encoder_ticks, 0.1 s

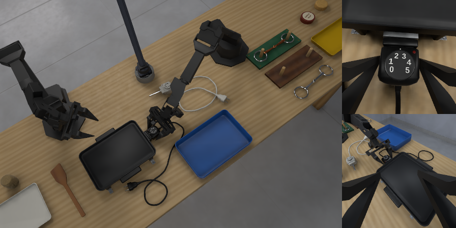R joints 8 -39 137 48 54 110, 296 -311 230, 41 67 -62, 85 -52 0, 66. L joints 60 40 75 23 32 145, 338 -92 30, 11 -59 -80, -98 -18 1, 66. Camera 869 -151 1232, -43 13 -89, 42 91 -7
2141,1604,3610,2598,2665,3302,66,2729,2504,2899,2305,2413,3696,66

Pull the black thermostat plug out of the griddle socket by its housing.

2141,1604,3610,2598,2665,3302,66,2730,2504,2899,2299,2407,3703,58
